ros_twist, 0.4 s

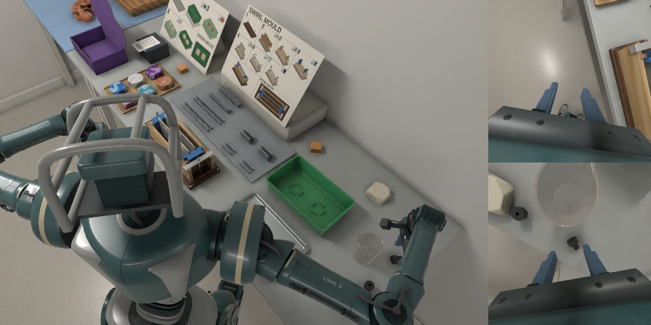R 226 -654 77, 0 -2 -100, 99 10 0, 50. L 391 364 146, 32 13 -94, 37 -93 -1, 45. Base. Camera -284 -273 1087, 59 11 -80, 19 -98 1

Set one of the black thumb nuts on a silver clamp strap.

right_twist: {linear: {x: 0.020, y: -0.021, z: -0.057}, angular: {x: -0.01, y: 0.01, z: 0.65}}
right_gripper: {position: 0.050}
left_twist: {linear: {x: 0.000, y: 0.000, z: 0.000}, angular: {x: 0.00, y: 0.00, z: 0.00}}
left_gripper: {position: 0.045}
cmd_vel: {linear: {x: 0.000, y: 0.000}, angular: {z: 0.000}}
